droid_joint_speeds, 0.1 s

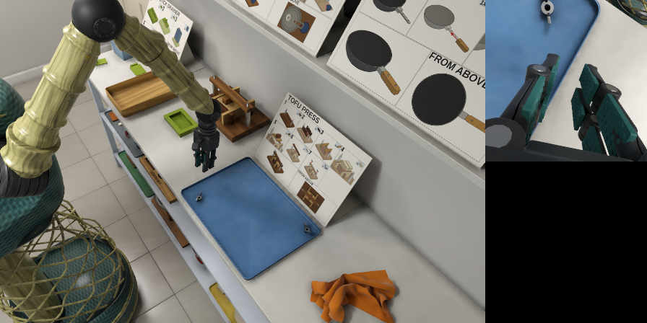R joints 147 10 -9 117 -10 -38 -11, 604 -352 105, -16 0 -99, -11 99 2, 26. Torso joints 604. Base. Camera 69 -1203 1187, 44 52 -73, 76 -65 -1

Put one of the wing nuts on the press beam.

[0.13, 0.29, -0.12, 0.31, -0.41, 0.45, -0.52, 0.77, 0.000, 0.000, 0.000, 0.00]
